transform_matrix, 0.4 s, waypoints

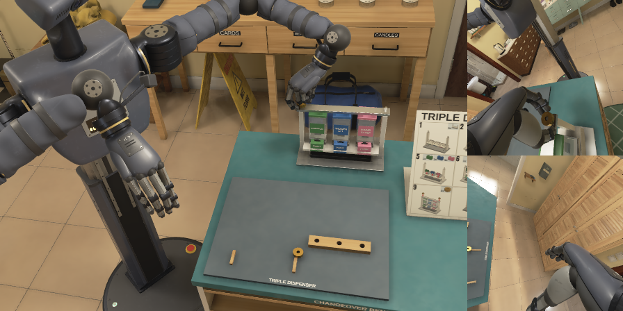R 484 -58 445, 0 0 -100, 100 0 0, 96, tips 15 -12 123, 21 106 124, 4 106 125, -13 107 122, -28 104 102. L 297 526 212, 0 1 -100, 34 94 1, 31, tips 16 -24 124, 24 -70 126, 6 -70 126, -10 -40 63, -22 -39 56. Base. Camera 1115 -274 1123, -60 39 -70, 63 77 -12
right matrix: 0.000 1.000 -0.002 0.484 1.000 0.000 0.001 -0.058 0.001 -0.002 -1.000 0.445; gripper: 0.096; thumb: 0.015 -0.012 0.123; index: 0.021 0.106 0.124; middle: 0.004 0.106 0.125; ring: -0.013 0.107 0.122; little: -0.028 0.104 0.102
left matrix: -0.941 0.339 -0.001 0.297 0.339 0.941 0.012 0.526 0.005 0.011 -1.000 0.212; gripper: 0.031; thumb: 0.016 -0.024 0.124; index: 0.024 -0.070 0.126; middle: 0.006 -0.070 0.126; ring: -0.010 -0.040 0.063; little: -0.022 -0.039 0.056
base: 0.000 0.000 0.000

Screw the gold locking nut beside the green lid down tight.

right matrix: 0.000 1.000 -0.001 0.484 1.000 0.000 0.000 -0.058 0.000 -0.001 -1.000 0.445
left matrix: -0.841 -0.540 0.000 0.296 -0.540 0.841 0.001 0.526 -0.001 0.001 -1.000 0.212; index: 0.024 -0.069 0.126; ring: -0.010 -0.040 0.066; little: -0.021 -0.038 0.059
